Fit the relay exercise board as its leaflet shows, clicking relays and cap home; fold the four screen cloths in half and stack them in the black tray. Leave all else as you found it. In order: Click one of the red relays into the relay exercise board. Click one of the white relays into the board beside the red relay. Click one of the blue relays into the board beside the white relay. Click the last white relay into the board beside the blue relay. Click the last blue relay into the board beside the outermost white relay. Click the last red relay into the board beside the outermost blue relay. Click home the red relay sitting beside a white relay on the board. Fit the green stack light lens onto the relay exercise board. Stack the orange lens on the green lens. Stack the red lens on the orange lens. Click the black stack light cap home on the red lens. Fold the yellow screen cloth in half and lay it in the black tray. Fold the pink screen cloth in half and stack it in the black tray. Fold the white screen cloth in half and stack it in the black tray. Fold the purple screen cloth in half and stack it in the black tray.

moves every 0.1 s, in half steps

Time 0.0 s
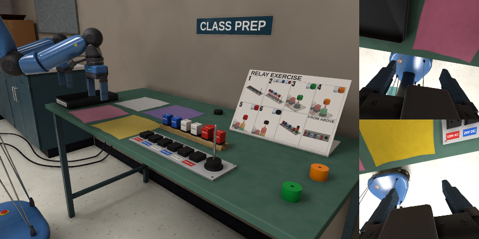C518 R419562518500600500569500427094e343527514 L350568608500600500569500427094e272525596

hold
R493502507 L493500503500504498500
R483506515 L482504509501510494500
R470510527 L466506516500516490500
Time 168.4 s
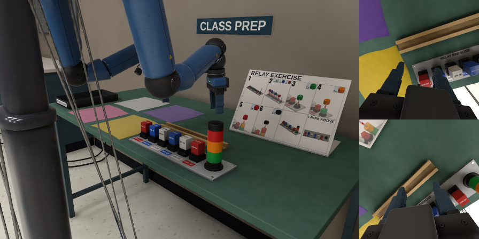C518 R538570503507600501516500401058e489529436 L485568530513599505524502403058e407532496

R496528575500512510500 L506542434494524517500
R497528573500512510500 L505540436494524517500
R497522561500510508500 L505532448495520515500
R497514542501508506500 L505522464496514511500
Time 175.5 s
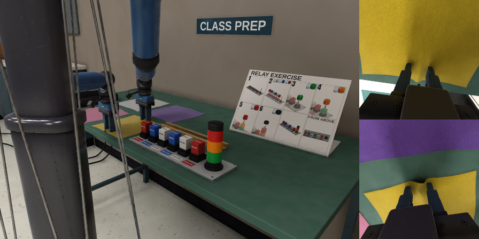C518 R459605575500600500569500427033e471519501 L422605540500600500569500427033e378532475

hold
hold
R500504500500500500493 L500502500500500500493
hold
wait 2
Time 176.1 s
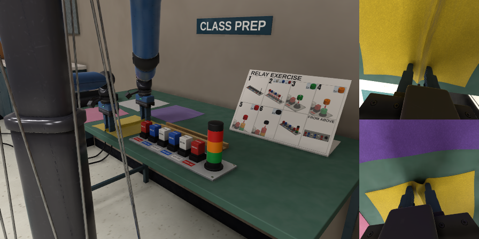C518 R459605575500600500569500427026e471519501 L422605540500600500569500427026e378532475

R502504499498500501493 L500502500500500500493
hold
hold
hold
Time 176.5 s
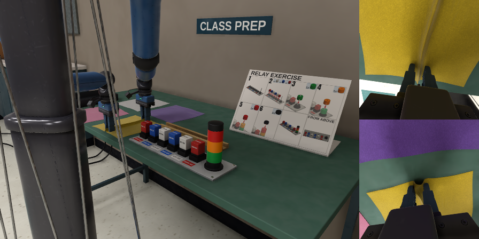C518 R459605575500600500569500427020e471519501 L423605540500600500569500428019e378532475

R500504500500500500493 L498502501500500500492
hold
hold
hold
R500504500500500500495 L500502500500500500496
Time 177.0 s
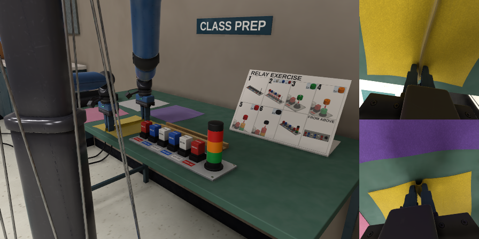C518 R459605575500600500569500427013e471519501 L422605540500600500569500428011e378532475

hold
L500502500500500500503
L500502500500500500495
hold
hold
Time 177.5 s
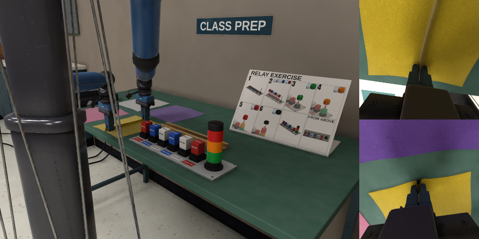C518 R459605575500600500568500427007e471519501 L422605540500600500569500428002e378532475

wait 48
R502502499
hold
hold
R500492500 L500492500
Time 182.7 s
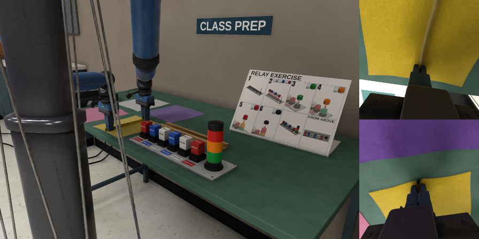C518 R459605575500600500569500427007e471519501 L422605540500600500569500428002e378532475

R500480500 L500480500
R500466500500500500495 L500466500
R500458497 L499456498
R500452500 L499454498
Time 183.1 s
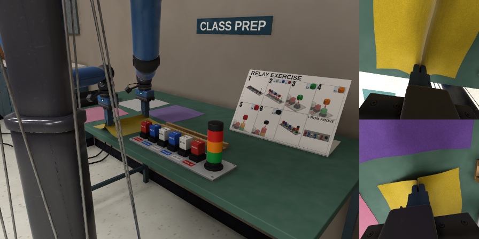C518 R459597575500600500568500427003e471521498 L422597540500600500569500428002e377532474

R500452500 L499454498
R500454500 L500454500
R500456500 L500454500
R501454502 L500454500
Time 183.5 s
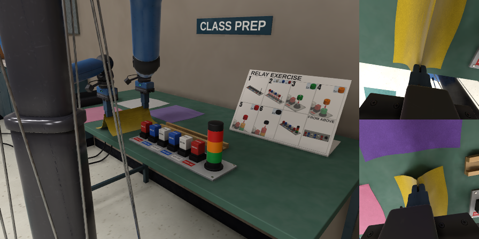C518 R459587575500600500569500427003e472522496 L422586540500600500569500428002e377532474

R500452500 L500454500
R500452500 L499454498
R500454500 L499452498
R502454499 L500452500
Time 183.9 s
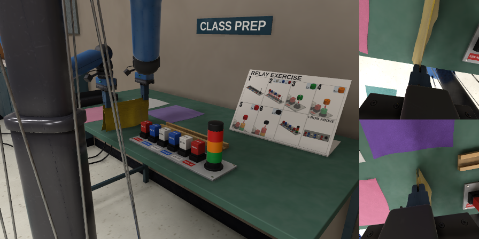C518 R459576575500600500569500427003e472522496 L422576539500600501569500428002e377532474

R503456500 L500456500
R501464502 L500464500
R500474500 L499476498
R500486500 L499488498
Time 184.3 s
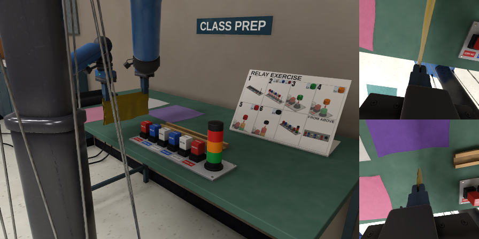C518 R459569575500600500568500427003e472522497 L422569539500600500569500428002e378532476

hold
hold
hold
hold
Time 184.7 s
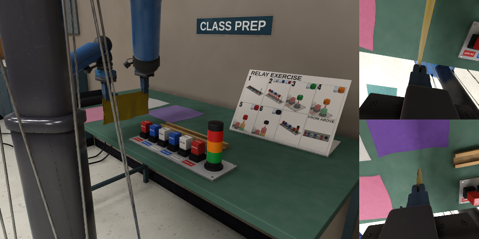C518 R459569575500600500568500427003e472522497 L422569540500600500569500428002e378532476

hold
hold
hold
hold
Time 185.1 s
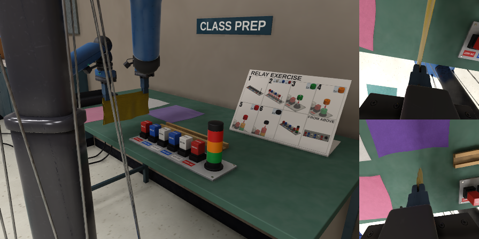C518 R459569575500600500568500427003e472522497 L422569540500600500569500428002e378532476

hold
hold
R496498511501500502500 L495498509501500502500
R490496523504500505500 L489494521502500503500
R483492536507500505500 L482492535505500506500
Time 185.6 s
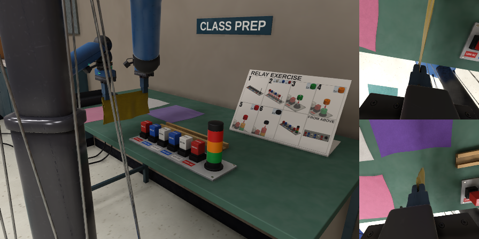C518 R458569577498600501569502427003e471521499 L421568542499600501569501427002e379532477

R479492544508500507500 L477494546508500507500
R477490549508500507500 L477492549509500508500
R477490549509500508500 L477490549509500508500
R477490549511500507500 L474492548509500508500
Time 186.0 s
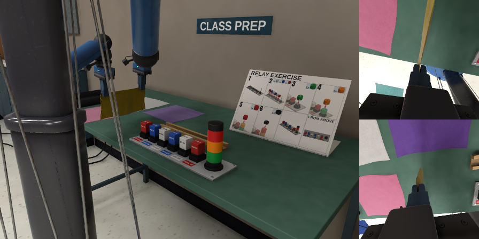C518 R453567588493600507568509428003e470516505 L416567552494600507569509428002e381531482

R479490547511500507500 L476492547509500508500
R477490549509500508500 L476490547507500509500
R479492547508500507500 L476490547507500509500
R484492538507500505500 L481494538508500507500
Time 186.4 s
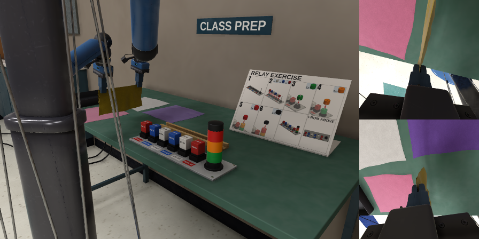C518 R448565598488598513568517428003e468511512 L411565563488598513568518428002e383529487

R488494527507500505500 L485494527
R493496513 L493496513502500503500
hold
hold
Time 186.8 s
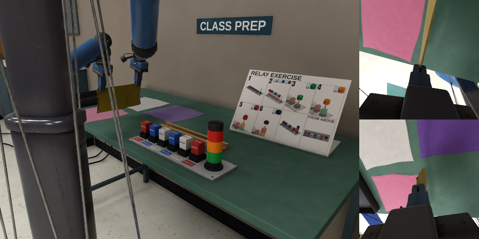C518 R446565602486598515567521429003e468509514 L409564567486598515567521429002e383529489

R502498499
hold
B501501501
B503504501
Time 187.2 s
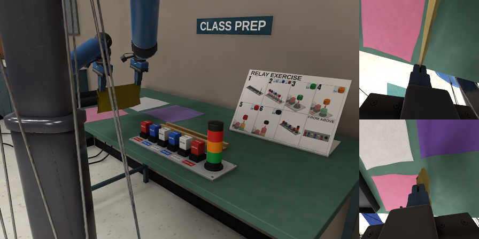C518 R446564602486598515567521429003e468509514 L409564567486598515567521429002e383529489

B507507500
B510510500
B513513500
B516517500
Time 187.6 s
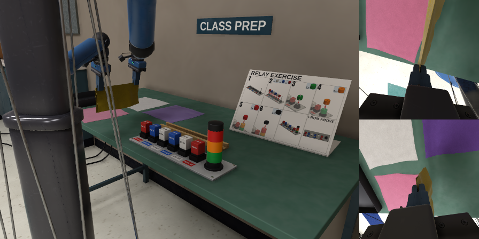C518 R443564606486598515567521429003e464509519 L405564571485598515567521429002e379529493

B519520500
B521522500
B523524500
B525527500
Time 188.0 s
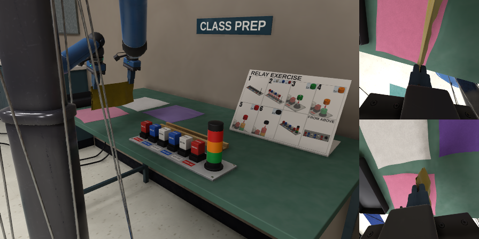C518 R434564616486598515567521429003e456509529 L397564581486598515567521429002e370529504

B528529500
B530531500
B531532500
B532534499
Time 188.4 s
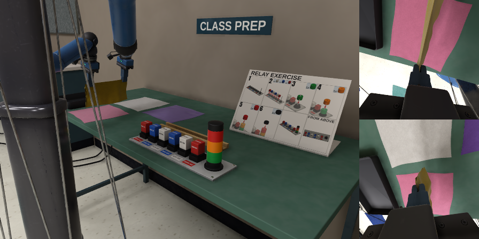C518 R422564631486598515567521429003e443509543 L384564595486598515567521429002e358529518

B533535500
B534536500
B535536500
B535537500
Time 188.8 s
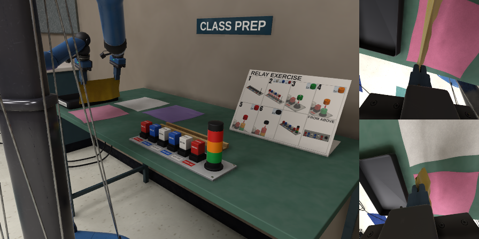C518 R408564647486598515567521429003e429509560 L370564612486598515567521429002e344529534

B535537500
B534536500
B534535500
B533534500
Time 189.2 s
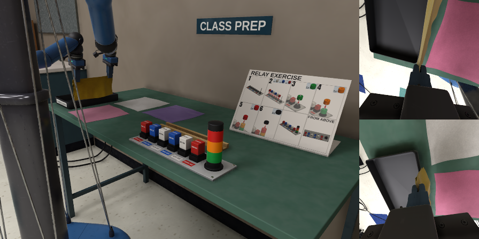C518 R393565664486598515567521429003e415509577 L356564629486598515567521429002e330529551

B532533500
B530531500
B528530500
B526528500
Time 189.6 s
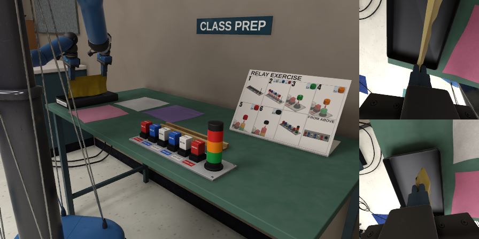C518 R381565679486598515567521429003e403509591 L343564644486598515567521429002e317529566

B524525500
B522522500
B519520500
B516517500
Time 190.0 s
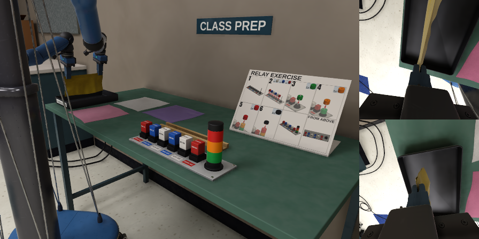C518 R372565690486598515567521429003e393509602 L334565655486598515567521429002e308529577

B513514500
B511511500
B508508500
L500498497 B504505500
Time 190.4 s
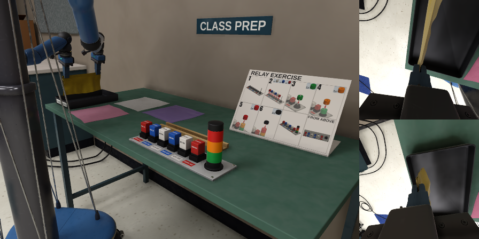C518 R367565696486598515567521429003e389509608 L330564660486598515567521429002e304529582

hold
hold
R497502502501500502500 L497502502501500502500
R490510510504500505500 L490510510504500505500
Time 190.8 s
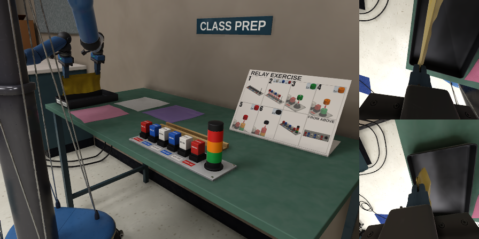C518 R366565696485598515567521429003e388509608 L329565661485598515567521429002e303529583

R482516519507500505500 L482518519507500505500
R476520524508500507500 L477522523508500507500
R477522523509500508500 L476524521509500508500
R482526516509500508500 L482526516509500508500
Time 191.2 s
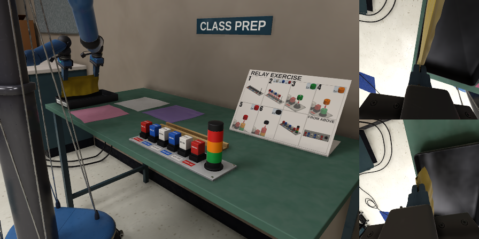C518 R362569701480596520566528430003e387507610 L325569665481596520566528430002e302529582

R492528506509500508500 L492528506508500507500
R503528498508500507500 L502528496508500507500
R513526487507500505500 L513526487507500505500
R518524481505500503500 L518522481504500505500
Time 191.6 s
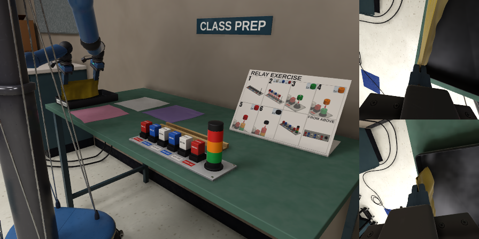C518 R362576700476594525565535432003e389510607 L325576665476594525565535432002e302530580

R521520478 L520520477504500505500
R523518477504500505500 L521520476
R521522478505500503500 L520522477505500503500
R521524478505500503500 L520524477505500503500
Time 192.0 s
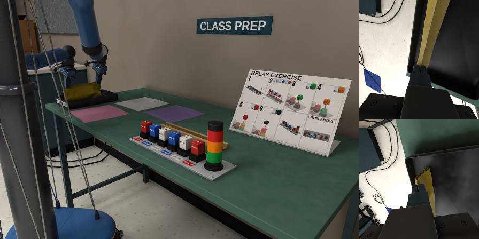C518 R367580696473592528564539433003e392516600 L329580660473592528564539433002e302530576

R520524480505500506500 L520524480504500505500
R518524481507500505500 L518522481504500505500
R516520485505500503500 L515520483504502505500
R511514489 L509514488
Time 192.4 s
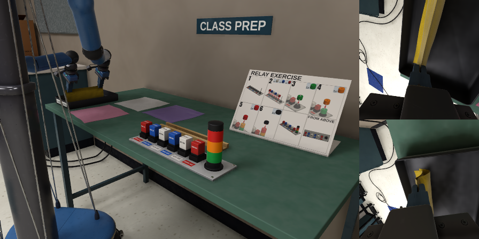C518 R371585691470590532562543435003e395520594 L333585656470590531562543434002e303531574

L505506493501500502500
R502502499 L500502497
hold
R500500500
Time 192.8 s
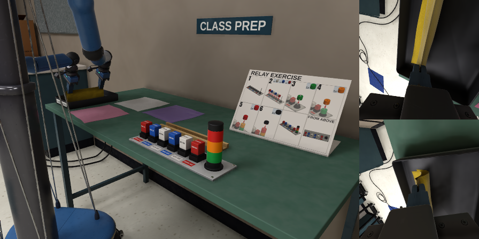C518 R371586691470590531562544435003e395520594 L334587655470590532562544434002e303531573

hold
R503502498 L502502496
R507506492501500502500 L507506492
R511512489 L511512489501500502500
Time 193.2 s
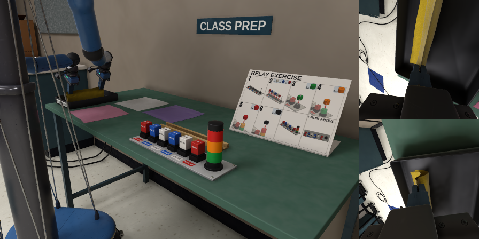C518 R372588690469590532562544435003e395521593 L335588654470590532561544434002e303531573

R515516486504502502500 L513516485504500502500
R516520482 L515520483
R518520481502500503500 L517520479501500502500
R516518482 L516520482501500502500
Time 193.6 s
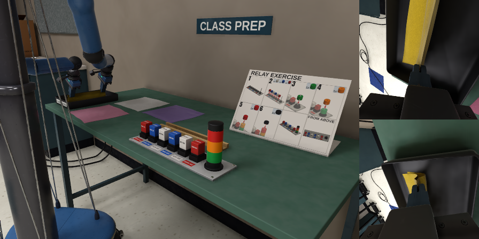C518 R376592686468589533561546436003e397523589 L338592650469589534561546435002e303531572

R518520484501500502500 L516520482502500503500
R516520485504500502500 L515520483
R515522483 L515520483501500502500
R516520482502500503500 L516520482502500503500
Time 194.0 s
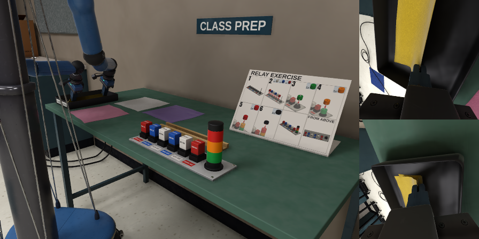C518 R379596682467588535560548437003e398525585 L342597647467588535560548436002e304531572

R516520482502500503500 L516520482
R516520482 L516518482501500502500
R518516484503500500500 L518516481501500502500
R518514484 L515514483
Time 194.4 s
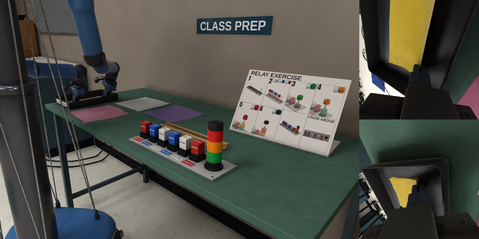C518 R383601678466587536560550437003e400526581 L346601643466587536559550437002e306531572

R512510486 L510510487
R505504493 L507504492
L502502496
hold
R500500500
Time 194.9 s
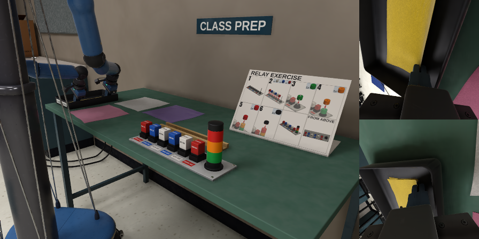C518 R384602677466587536560550437003e400527579 L347602642466587536559550437002e307531572

R500500500500500500520 L500500500500500500520
R500498500 L498498501
R500496503 L497496502
R495496507 L495494504
R492494509 L492494506
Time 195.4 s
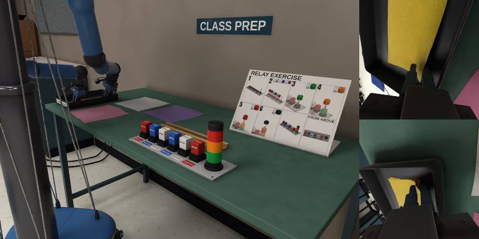C518 R384601678466587536560550437019e400527580 L346601642466587536559550437021e307531572

R495490504 L495492504
R500488497 L502488499
R507484492 L506482495
R510476490500500500506 L510476490500500500506
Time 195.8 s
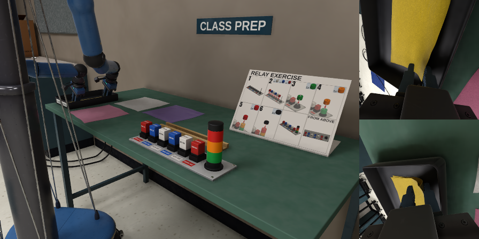C518 R384599678466587536560550437023e400527579 L346599642466587536559550437022e306531571

R512468486 L513468485
R515462483500500500512 L515460483500500500512
R515454483 L513454485
R512448486 L513448487
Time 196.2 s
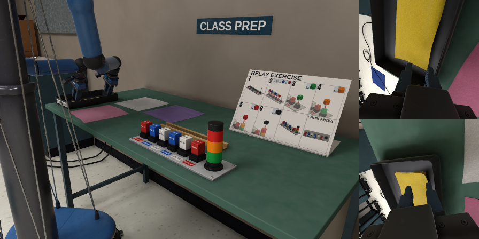C518 R387590674466587536560550437035e401529574 L349590639466587536559550437034e306531570

R507460492 L507462492
L502484499
hold
hold
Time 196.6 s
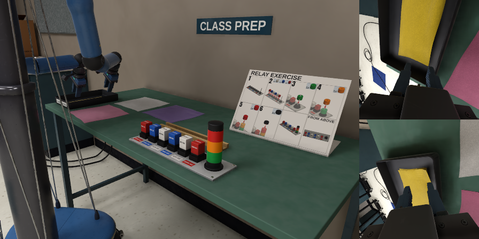C518 R388585673466587536560550437035e401529572 L350585638466587536559550437034e306531569

hold
R500498500
hold
hold
hold
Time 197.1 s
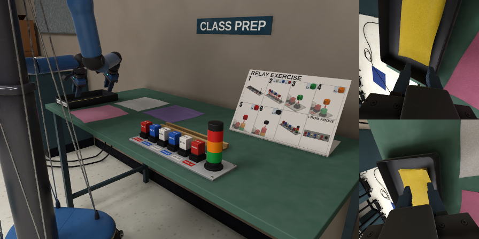C518 R388585673466587536560550437035e401529573 L350585638466587536559550437034e306531570

R499500498496502498500 L498498497498500497500
R496498495492502493505 L495498497492502493505
R493496491489502489500 L489496496487502490500
R490494487485504487508 L488494494485502487508
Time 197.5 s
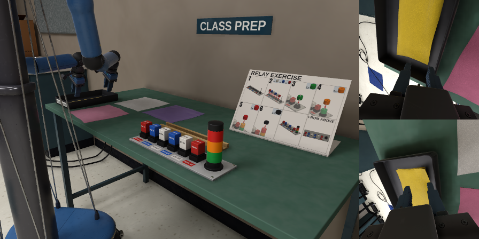C518 R387585672470590532561544434040e400529574 L349585637470590532561543434039e304531569

R490494487483504485500 L488494494483504485500
R491494489483502485503 L487496493483504485503
R491494489483502485500 L488496491483502485500
R490494487480504485503 L489494493483502485504
